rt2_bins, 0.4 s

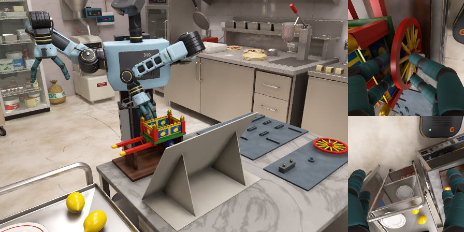R 263 -395 364, 0 0 -100, 0 100 0, 112, tips 19 -66 131, 19 66 131, -19 66 131, -19 -66 131. L 335 -8 144, 37 30 -88, -89 -14 -43, 22, tips 19 11 131, 19 -27 131, -19 -24 131, -19 14 131. Base. Camera 1523 -227 645, -90 25 -37, 28 96 -2

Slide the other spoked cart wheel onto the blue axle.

0 128 128 128 128 128 128 0 128 128 128 128 128 128 128 128 128 128 128 128 147 154 184 95 112 187 206 128 128 128 128 128 128 128 128 128 128 128 128 128 128 128
